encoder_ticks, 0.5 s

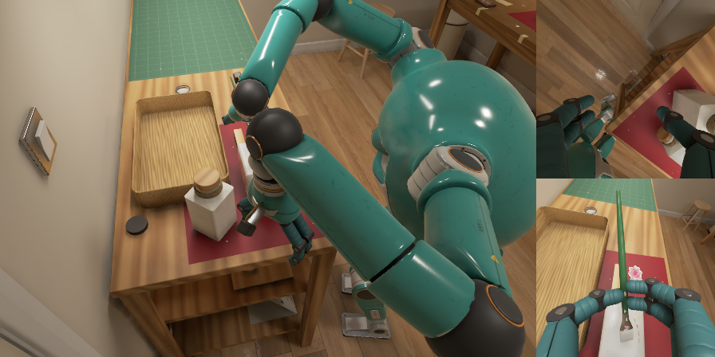R joints 151 22 -109 79 -72 107 44, 506 -40 976, 18 -68 -71, -88 -43 18, 2, tips 0 -11 130, 12 8 130, -12 8 130. L joints 137 106 -83 118 -64 103 14, 390 353 1016, 0 0 -100, 87 -49 0, 85, tips 0 52 145, 12 -50 146, -12 -51 147. Torso joints 365. Base. Camera 359 691 1542, 8 -67 -74, -99 -12 0
3770,2294,802,2944,1231,3264,2547,2,0,-11,130,12,8,130,-12,8,130,3607,3258,1106,3393,1320,3224,2209,85,0,52,145,12,-50,146,-12,-51,147,365,0,0,2048

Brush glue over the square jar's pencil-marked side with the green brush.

3764,2235,828,2959,1266,3260,2631,1,0,5,118,12,-4,123,-12,-2,124,3606,3258,1106,3393,1320,3224,2209,85,0,52,145,12,-51,146,-12,-51,146,365,0,0,2048
